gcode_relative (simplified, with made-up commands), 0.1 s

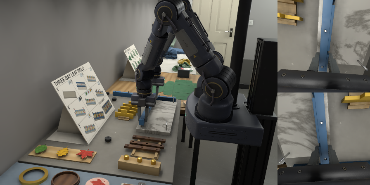R 369 -238 55, 0 1 -100, 100 -2 0, 22. L 375 102 55, 0 1 -100, -100 2 0, 22. Base. Camera 191 1263 570, 17 -94 -31, -98 -19 3

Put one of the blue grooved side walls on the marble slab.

T1 G91 G1 X0.0 Y0.0 Z-2.1 A0.0 B0.0 C0.0 S0.2
T2 G91 G1 X0.0 Y0.0 Z-1.9 A0.0 B0.0 C0.0 S0.0
